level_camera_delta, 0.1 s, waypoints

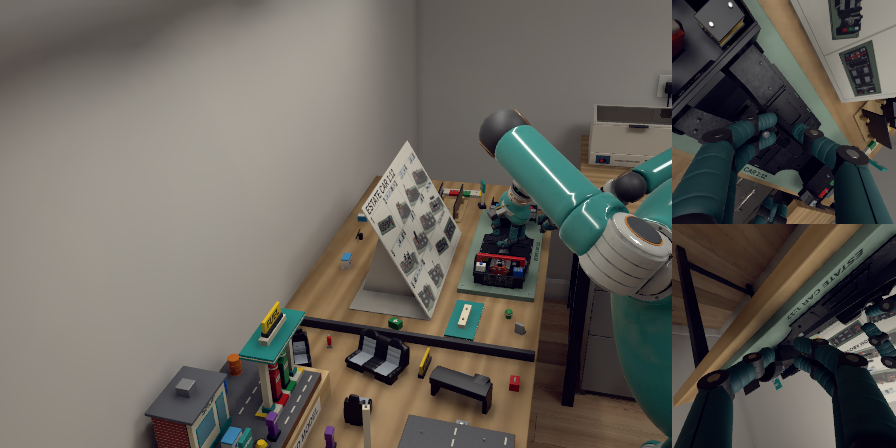R 506 831 1554, -65 63 43, -75 -41 -52, 20, tips 0 -19 145, 12 18 147, -12 18 147. L 370 822 1493, -17 91 38, -41 -42 81, 16, tips 0 17 145, 12 -16 146, -12 -16 147. Base. Camera 1688, -3 46 89, 100 6 0

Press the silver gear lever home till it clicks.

R500499501499500499501t500500500i500500500m500500500 L502499497509500504501t500500500i500500501m500500501 B500500500
